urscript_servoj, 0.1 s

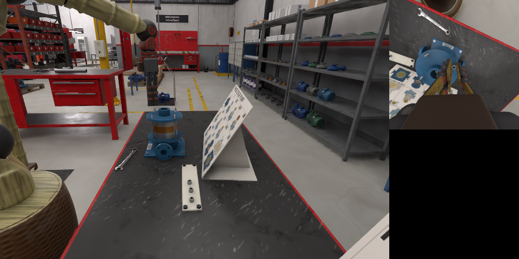R joints -36 3 20 86 0 70 -165, 479 322 212, 1 0 -100, -35 94 0, 11. Torso joints 48. Camera 552 -614 435, 11 93 -36, 99 -12 1
servoj([-0.6228, 0.0561, 0.3540, 1.4994, -0.0040, 1.2166, -2.8797])
rq_move(233)
set_torso([0.048])

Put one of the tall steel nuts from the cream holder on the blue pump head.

servoj([-0.6228, 0.0574, 0.3557, 1.4999, -0.0033, 1.2128, -2.8785])
rq_move(238)
